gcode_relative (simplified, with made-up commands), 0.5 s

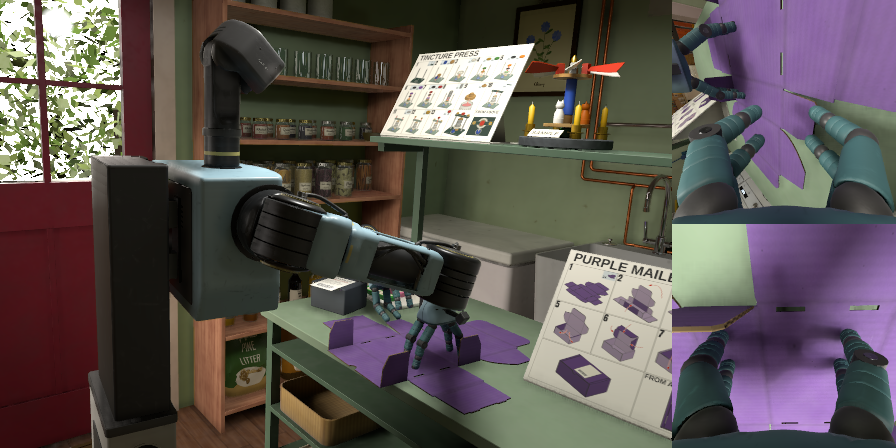R 529 -52 15, 0 -1 -100, -100 -2 0, 112, tips 19 -66 131, 19 67 131, -19 67 131, -19 -66 131. L 578 150 47, 3 -72 -69, -2 69 -72, 48, tips 18 33 131, 19 -31 131, -19 -30 131, -19 33 131. Base. Camera -263 -915 518, 51 84 -18, 86 -51 4

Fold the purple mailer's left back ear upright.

T1 M100 (index) 0.0 -1.1 -0.3
T1 M100 (middle) 0.0 -1.0 -0.1
T2 G91 G1 X1.2 Y-44.7 Z36.9 A2.0 B0.2 C0.0 S42.0
T2 M100 (thumb) 0.4 -2.4 -0.9
